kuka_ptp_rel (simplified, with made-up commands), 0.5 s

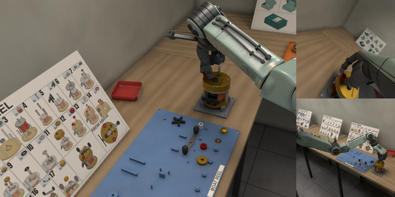R joints -4 47 57 -31 -82 55, 836 -44 124, 1 -1 -100, 60 -80 1, 0, tips 3 43 148, 36 69 149, 8 53 84, -13 50 76. Torso joints 623. Base. Camera 185 474 635, 73 -33 -60, -46 -88 -8

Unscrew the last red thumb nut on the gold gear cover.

GRIP(4.7)
SET_thumb({thumb_x 17.4, thumb_y 0.3, thumb_z -1.1})
SET_index({index_x -13.4, index_y -0.9, index_z -1.1})
